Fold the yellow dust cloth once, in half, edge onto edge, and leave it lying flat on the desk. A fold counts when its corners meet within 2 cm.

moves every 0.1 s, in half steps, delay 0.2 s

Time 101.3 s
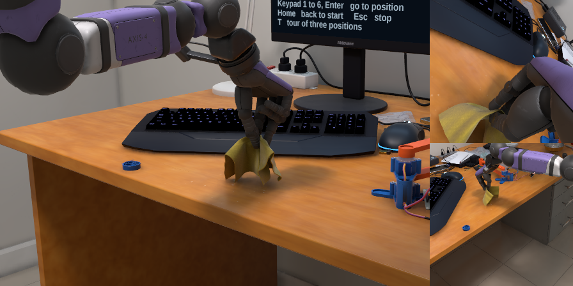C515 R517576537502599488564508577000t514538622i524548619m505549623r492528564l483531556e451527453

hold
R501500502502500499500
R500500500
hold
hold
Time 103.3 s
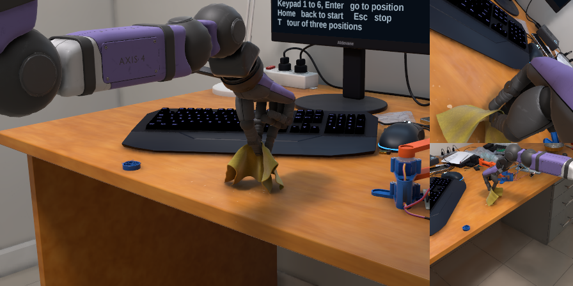C515 R516577531504600504558495581000t514538622i524548619m505549623r492528564l483531556e446530441

R498504492503498498500
R494508482509496495500
R492514475511494496500
R491514477511494496500
R493514481509496495500
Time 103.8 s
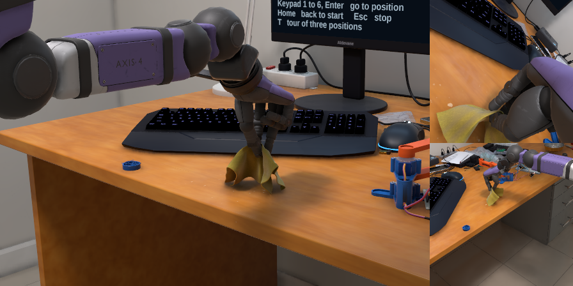C515 R515578528507599508557490582000t514538622i524548619m505549623r492528564l483531556e443531437

R491512482507496496500
R497508488505498497500
hold
hold
hold
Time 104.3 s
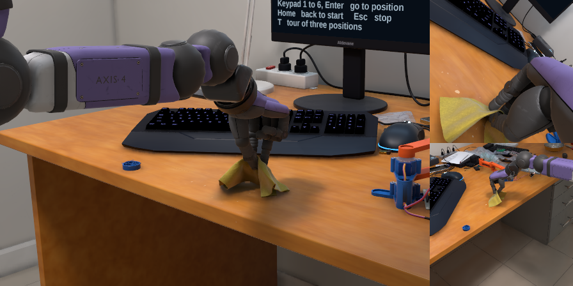C515 R514581524510598515553482583000t514538622i524548619m505549623r492528564l483531556e439532433

hold
R499500498
R495506491503500501500
R491514482506500499500
R490518476505500497500
R487518475505500497500
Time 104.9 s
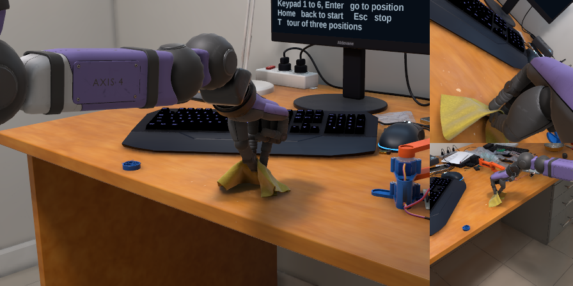C515 R513583522510598517553481582000t514538622i524548619m505549623r492528564l483531556e437532431

R488516477507500496500
R489516474509500495500
R491514477507500496500
R490512480505500497500
R494506490
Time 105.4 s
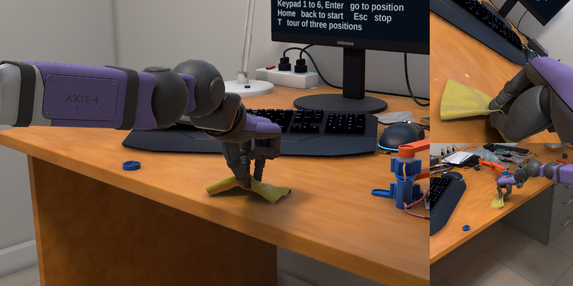C515 R510587515514596523552473581000t514538622i524548619m505549623r492528564l483531556e430532427

hold
hold
hold
hold
R500500500497500499500t502514495i499497499m501496497r499501500l500500502
Rt501502498i501508502m501507500r499500503
